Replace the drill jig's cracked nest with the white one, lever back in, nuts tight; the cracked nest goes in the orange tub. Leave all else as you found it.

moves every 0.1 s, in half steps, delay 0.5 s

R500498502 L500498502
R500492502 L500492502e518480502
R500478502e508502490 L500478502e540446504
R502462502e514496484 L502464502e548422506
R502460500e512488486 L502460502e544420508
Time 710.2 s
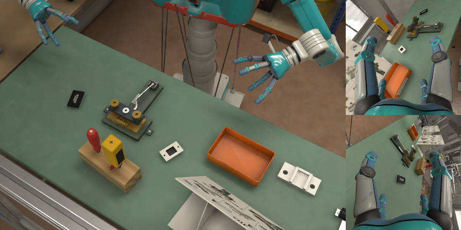C557 R403741493571543443445482418126t500427623i572500623m500572623r428500623e389739588 L555733433414541470461485591126t500573623i573500623m500427623r427500623e634761488

R500470500e510488488 L500470500e536432506
Re508500492 L500486500e528452504
Le516478502
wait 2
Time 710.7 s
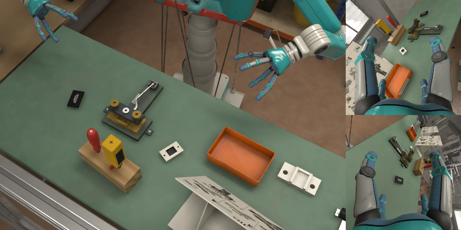C557 R403734493571543443445482418126t500427623i572500623m500572623r428500623e391737586 L555727433414541470461486591126t500573623i573500623m500427623r427500623e644746489

hold
hold
B509500494
B524500482
B535499470
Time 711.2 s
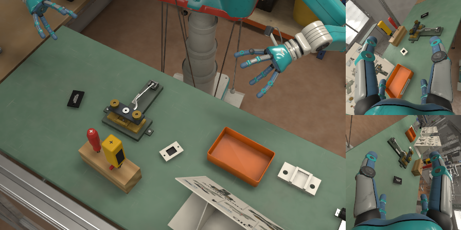C557 R403733493571543443445482418126t500427623i572500623m500572623r428500623e392738585 L555725433414541470461485591126t500573623i573500623m500427623r427500623e647740489

R494504492 L492502490 B540499465
B537499467
B525498482
R502494504 L504496506
hold
hold
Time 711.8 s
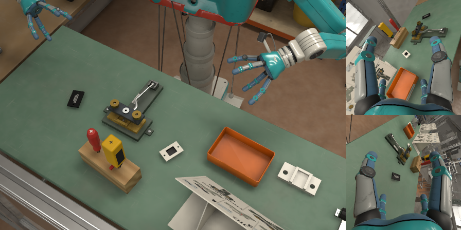C557 R395733490567543440441482421126t500427623i572500623m500572623r428500623e389738582 L542725420412541475466485593126t500573623i573500623m500427623r427500623e636740468

hold
hold
hold
hold
hold
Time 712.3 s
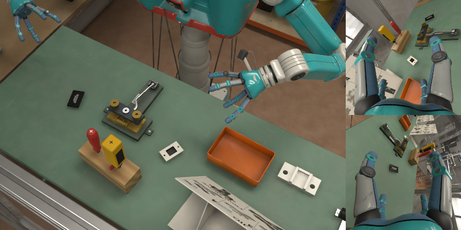C557 R389733490564543436437481425126t500427623i572500623m500572623r428500623e388737581 L533725413411541480472486595126t500573623i573500623m500427623r427500623e631740458

hold
hold
R504498498502502500500t500507500i494500500m500494500r506500500 L494500502498502496500t500493500i493500500m500507500r507500500 B500500500
R506500492504506500500t500512500i488500500m500488500r512500500 L486504504494504492500t500488500i488500500m500512500r512500500
R508502484506512502500t500511500i489500500m500489500r511500500 L472512504490506486500t500489500i489500500m500511500r511500500
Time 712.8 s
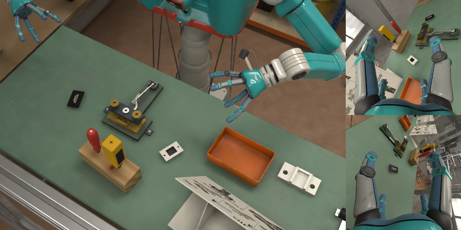C557 R389733489564543436437482424126t500427623i572500623m500572623r428500623e387737581 L533725412411541479471486595126t500573623i573500623m500427623r427500623e631740459

R514504478510516502500t500509499i490500499m500490499r510500499 L460516506486508480500t500491500i489500500m500511500r511500500
R518506472512520502500t500506500i490500500m500490500r510500500 L452520508482512474500t500494500i489500500m500511500r511500500
R518506468514524502500t500505500i489500500m500489500r511500500 L446522508480516472500t500495500i489500500m500511500r511500500
R518506468514526502500t500505500i488500500m500488500r512500500 L446522506482518470500t500495500i489500500m500511500r511500500
R518506470512526502500t500506500i489500500m500489500r511500500 L446522508482518470500t500494500i489500500m500511500r511500500
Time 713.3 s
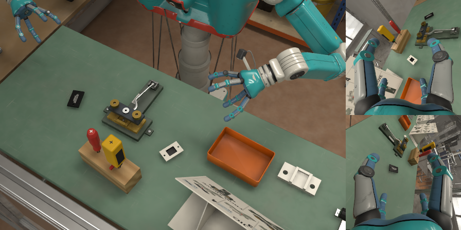C557 R389733487562544435435483426113t500437624i563500624m500563624r437500624e387737581 L531727412413544480472490596113t500564623i563500624m500436624r437500624e630738455

R516506470512526502500t500508500i489500500m500489500r511500500 L446522510482520470500t500493500i489500500m500511500r511500500
R516506470512526500500t500508500i488500500m500488500r512500500 L448520510484522470500t500492500i488500500m500512500r512500500
R516506470510526500500t500509500i488500500m500488500r512500500 L448520508484522470500t500491500i488500500m500512500r512500500
R518504472510526502500t500508500i489500500m500489500r511500500 L448520508486522472500t500491500i489500500m500511500r511500500
R518504474510528502500t500512500i494500500m500494500r506500500 L450518510488524472500t500489500i494500500m500506500r506500500
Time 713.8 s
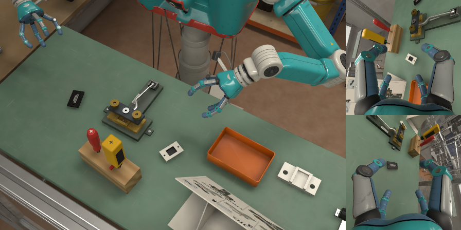C557 R394736478547554430421490440088t500447623i548500623m500548623r452500623e386735580 L517734414424562482486511598088t500554624i548500624m500452624r452500624e618732441

R516504474508528500500t500512500i495500500m500495500r505500500 L452516510488526472500t500488500i496500500m500504500r504500500
R516502474508528500500t500502499i496500499m500496499r504500499 L450516510488526472500t500498499i495500499m500505499r505500499e420486476
R516502474508528500500t500506498i488500496m500488496r512500496 L450516510490526472500t500493498i487500496m500513496r513500496
R516502474506528500500t500503499i497500499m500497499r503500499 L452516512492526472500t500497499i497500499m500503499r503500499
R516502474504528502500t500510498i490500497m500490497r510500497 L452514510492528474500t500490498i491500497m500509497r509500497
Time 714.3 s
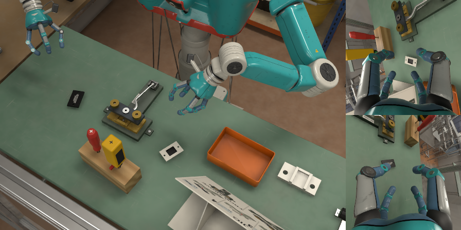C557 R398738470528562427408495460059t500459623i531500624m500531624r469500624e384732576 L503741417440579486512526596058t500541624i531500624m500469624r469500624e598726429

R516502476504528502500t500501501i506500502m500506502r494500502 L452514510494528474500t500499501i506500502m500494502r494500502
R516500476504528500500t500501500i499500500m500499500r501500500 L452514512496528474500t500500501
R516500476504528500500t500498502i507500502m500507502r493500502 L452512512498530474500
R516500478502528502500 L454510510498530474500
R516498480502528502500t500500501 L458508510498530474500
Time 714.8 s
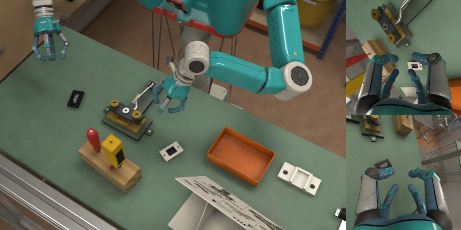C557 R402740462508567427401496485039t500470622i523500621m500523621r477500621e383732565 L489746419460591491543528586039t500530622i523500622m500477622r477500622e576720424

R514496484502528500500 L464506510500530476500
R512496488500526500500 L470502508502528478500
R510496492500522502500 L476500506502524482500
R508496496500516502500 L486498506502516486500
R506496498500510502500 L492498504502508492500
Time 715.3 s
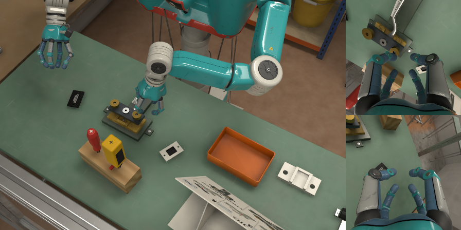C557 R405741455488570429401495512042t500472623i527500623m500527623r473500623e386735552 L477751422482598496571515569042t500528623i528500623m500472623r472500623e554713426

L496496504500504498500
hold
hold
hold
hold
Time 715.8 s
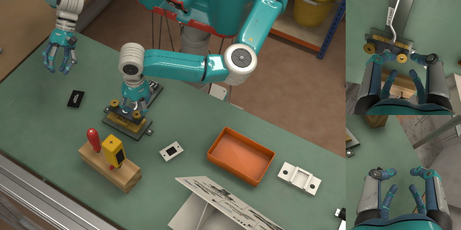C557 R407741452474570434405494532042t500472623i528500623m500528623r472500623e389736543 L470752423499600500585500552043t500529623i528500623m500472623r472500623e541708430

hold
hold
R502494502 L502496502
hold
hold
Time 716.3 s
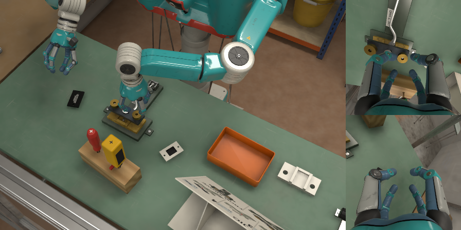C557 R408741452473570434406494532042t500472623i528500623m500528623r472500623e390736543 L470752424500600500586500551043t500529623i528500623m500472623r472500623e541708430

hold
L500500502
L500504500500502500500
L500510498500506500500
L498514498500506500500
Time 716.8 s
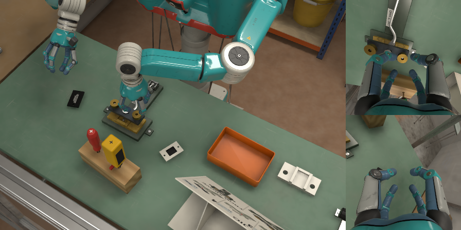C557 R408740452473570434406494532042t500472623i528500623m500528623r472500623e389736543 L470752424500600500586500551043t500529623i528500623m500472623r472500623e541708430

L498518496500508500500
L498522496500508500500
L498526498500506500500
L498526500500504500500t500496500i495500500m500505500r505500500
L500522500t500488500i489500500m500511500r511500500
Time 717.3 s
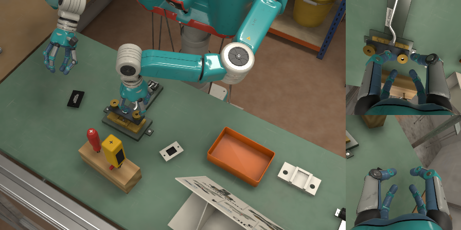C557 R408740452473570434406494532042t500472623i528500623m500528623r472500623e389736543 L470754423500600500587500549043t500529623i528500623m500472623r472500623e541709430

L500516500t500493498i490500497m500510497r510500497
Lt500498500i497500500m500503500r503500500
Lt500497499i496500498m500505498r505500498
L502498502t500486494i481500491m500519491r519500491
Lt500477487i468500479m500532479r532500479
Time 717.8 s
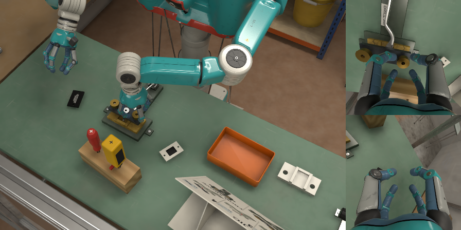C557 R408740452473570434406494532042t500472623i528500623m500528623r472500623e389736543 L469761422500600500590500544038t500526623i526500623m500474623r474500623e541712431

Lt500475484i465500474m500536474r536500474
L500498502500492500500e498508504
L500496502500450500500i466500475e496510504
L502496502498406500500m500534475
L502496502498388500500
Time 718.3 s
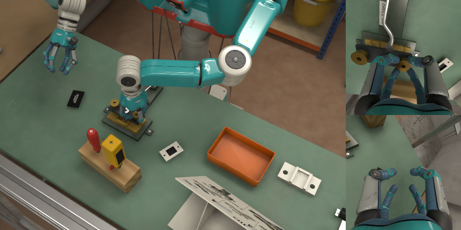C557 R408740452473570434406494532042t500472623i528500623m500528623r472500623e389736543 L469763422500600500590500544024t500519622i519500622m500481622r481500622e541713431

R500496502 L500496502500382500500e496518508
L500496502500380502500
L502496502498382502500
L500496502498382500500
L500496502500382500500e494518510
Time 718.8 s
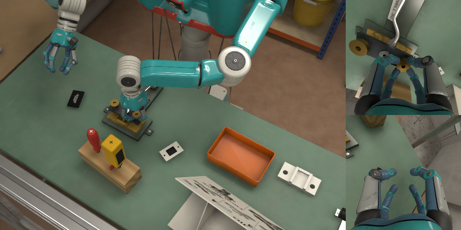C557 R408741452473570434406494532042t500472623i528500623m500528623r472500623e389736543 L469763422500600500560500580022t500518622i518500622m500482622r482500622e540715432

L502496502500382502500
L500496502498382502500e500504502
L500496502498382500500
L500496502500382500500t500478487i468500478m500533477r533500477
L500496502500380502500t500480488i471500481m500530480r530500480e500500498
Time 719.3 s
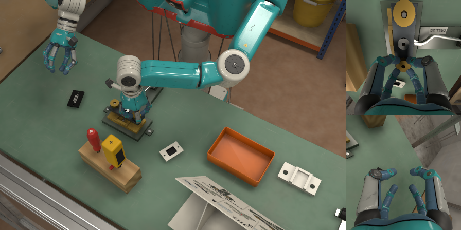C557 R408740452473570434406494532042t500472623i528500623m500528623r472500623e389736543 L469763422501600500454500589022t500518622i518500622m500482622r482500622e539719434

L500496502498382502500t500482490i473499483m500528483r528499483
L500496502498382500500t500483491i474499485m500526484r526499484e500500500
L500496502500382500500i475499485m500525485r525499485e500492498
L500496502500382500500t500484492i476499486m500524486r524499486
L500496502500380500500t500485492i477499487m500523487r523499487e500498500
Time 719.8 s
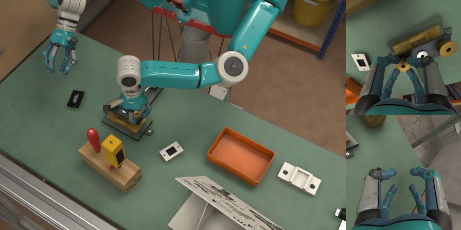C557 R408741452473570434406494532042t500472623i528500623m500528623r472500623e389736543 L469763422500600500400500497023t500518622i518500622m500482622r482500622e539721434

L500496502498382500500t500485493i478499488r522499488
L500496502498382500500t500486493i478499488m500522488r521499488e500504502
L500496502500382502500i479499489m500521489r521499489e502498498
L500496502500382502500t500489495i484499492m500516492r516499492
L500496502500382500500t500496499i494500498m500506498r506500498
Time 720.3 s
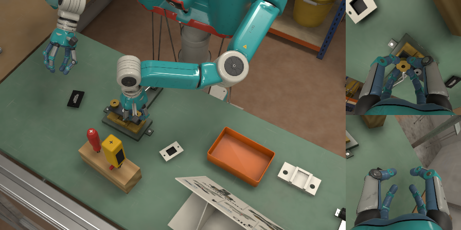C557 R408740452473570434406494532042t500472623i528500623m500528623r472500623e389736543 L469763422500600500459500409023t500519622i518500622m500482622r482500622e539720434

L500496502500390500500t500501500i501500500m500499500r499500500
L500496502498430500500t500502500i502500500m500498500r498500500
Lt500503499i503500499m500497499r497500499
L502498500500496500500t500503499i503500499m500496499r497500499
L502498500t500505500i505500500m500495500r495500500
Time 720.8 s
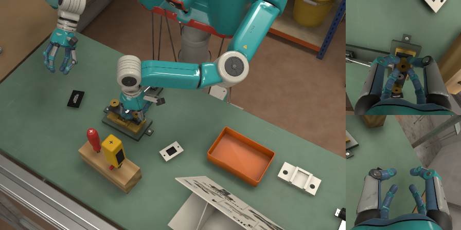C557 R408740452473570434406494532042t500472623i528500623m500528623r472500623e389736543 L469763422500600500564500423024t500519622i519500622m500482622r481500622e539721435

Lt500503501
Lt500502501i503500501m500497501r497500501
Lt500502501i503500501m500497501r497500501
Lt500502500
L502496502500528500500m500498500
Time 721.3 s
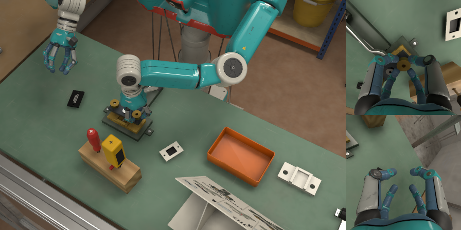C557 R408740452473570434406494532042t500472623i528500623m500528623r472500623e389736543 L469763422500600500590500457032t500523622i523500622m500477622r477500622e539722435

L500492502500574500500
L500492502500606500500i501500500
L502496502500616500500
L502496502500618498500
L502496502500618498500e500488496
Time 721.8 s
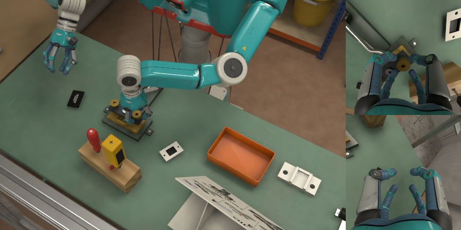C557 R408740452473570434406494532042t500472623i528500623m500528623r472500623e389736543 L469763422500600500589500454041t500528623i527500623m500473623r473500623e539722435

L500496502502618500500
L500498502502618500500
L502498500500618500500
L502498502500618500500
L500496502500618500500
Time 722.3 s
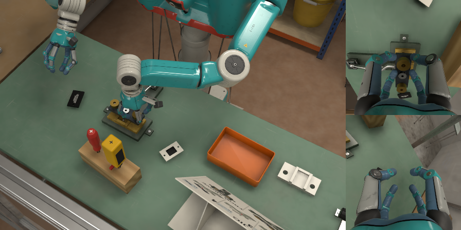C557 R408740452473570434406494532042t500472623i528500623m500528623r472500623e389736543 L469762422500600500509500400042t500528623i528500623m500472623r472500623e540717433

L500496502500618500500e500494498
L502498502500618500500
L502498502500618500500
L500496500500618498500
L500496502502618498500
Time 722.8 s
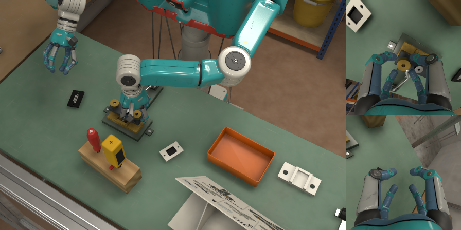C557 R408740452473570434406494532042t500472623i528500623m500528623r472500623e389736543 L469762422500600500414500449042t500528623i528500623m500472623r472500623e540713431

L500498502502618500500
L502498500500618500500
L502498502500618500500
L500496502502618500500e500498500
L502496502502618498500
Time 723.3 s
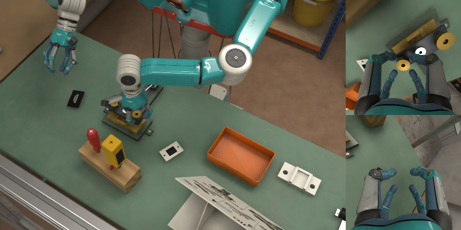C557 R408740452473570434406494532042t500472623i528500623m500528623r472500623e390736543 L469762422500600500417501555042t500528623i528500623m500472623r472500623e540710431

L502500502500618498500
L502500502500618500500t500492500i491500500m500508500r509500500
L500500502502618500500t500497499i496500499m500503499r504500499
L500500500502592500500t500491496i485500494m500514495r515500494
L500498502500544500500t500496500i495500500m500504500r505500500
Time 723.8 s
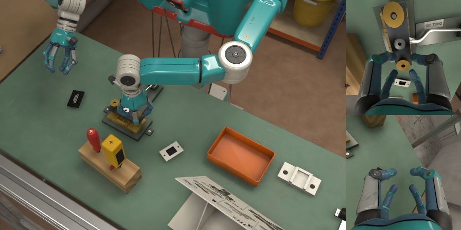C557 R408740452473570434406494532042t500472623i528500623m500528623r472500623e389736543 L469762422500600500513500599042t500528623i528500623m500472623r472500623e541708430

Lt500498501r498500501
Lt500502501i499500500m500501500r502500499
Lt500493496i487500493m500514493r515500492
Lt500486492i478500486m500522487r524500486
L502498502500472500500t500485492i477500486m500523487r525500486
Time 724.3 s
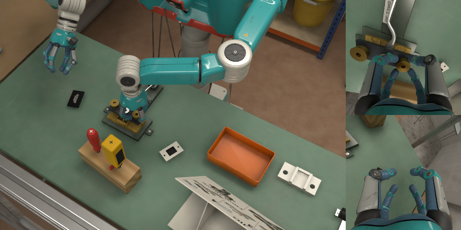C557 R408740452473570434406494532042t500472623i528500623m500528623r472500623e390736543 L469763422500600500589500546027t500521621i520500621m500480621r480500621e541706430

L502496502500426500500
L502496502498394500500i477500486m500523487r525500486e500512502
L502496502498382500500t500485492i475500484m500525485r527500484
L502494502500380502500
L502494502500382502500
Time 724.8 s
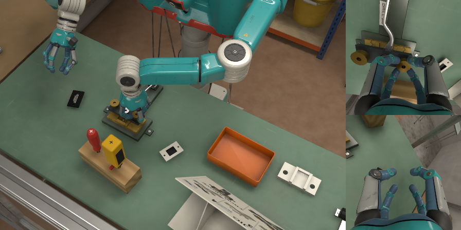C557 R407741452473570434406494532042t500472623i528500623m500528623r472500623e390736543 L469763422500600500588500547023t500519621i518500621m500482621r481500621e541706430

L502494502498382500500
L502494502498382500500
L502494502498382502500e500516502
L502494502498382502500
L502494504500382500500
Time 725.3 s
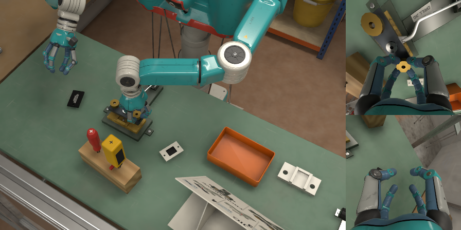C557 R407741452473570434406494532042t500472623i528500623m500528623r472500623e389736543 L469763422500600500507500600023t500518621i518500621m500482621r481500621e541709430

L502494504500382500500
L500494504498382500500
R502496504 L500494504498382500500
L500494504498382502500
L500494502498382502500
